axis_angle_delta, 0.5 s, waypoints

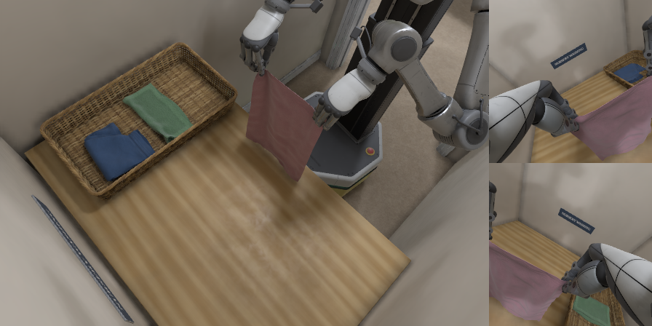R 615 20 358, 6 15 -99, 99 13 8, 0, tips 17 42 136, 27 54 136, 6 50 135, -11 51 132. L 588 223 358, 11 -13 -99, -99 -13 -9, 0, tips 17 -40 136, 24 -54 135, 6 -52 136, -11 -51 131. Base. Camera 1070 496 1089, -31 -34 -89, -80 60 6

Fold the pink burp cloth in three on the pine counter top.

right position: 0.7 0.1 -0.2; gripper: 0.0; thumb: 0.3 2.2 -0.8; index: -0.5 -1.3 -0.5; middle: 0.0 -0.5 -0.3
left position: 0.6 0.1 -0.1; rotation: 0.07 0.99 -0.09 0.8; thumb: 0.3 -2.2 -0.8; index: -0.2 1.2 -0.5; middle: 0.0 0.7 -0.4; ring: 0.0 -0.1 0.0
base: 0.0 0.0 0.0
